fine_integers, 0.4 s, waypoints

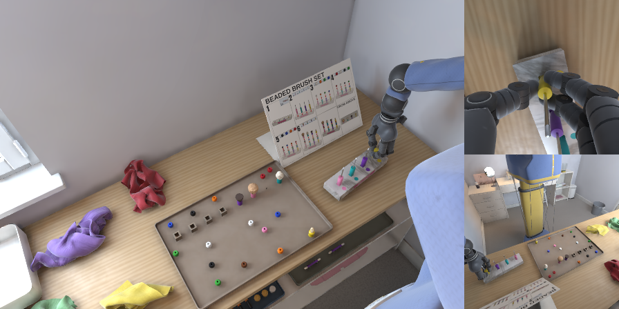R 536 -740 73, 1 0 -100, -93 37 -1, 0, tips 0 -13 175, 15 12 177, -15 7 176. Base. Camera 133 215 1258, 50 -36 -79, -64 -77 -6
53587,-74047,7347,-17647,25886,-29,31,0,-1331,17519,1517,1186,17748,-1517,714,17584,0,0,0

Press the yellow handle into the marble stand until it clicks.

53471,-73998,6996,-17657,25865,22,0,0,1562,15999,1517,-1373,16609,-1517,-1204,16628,-4,2,2
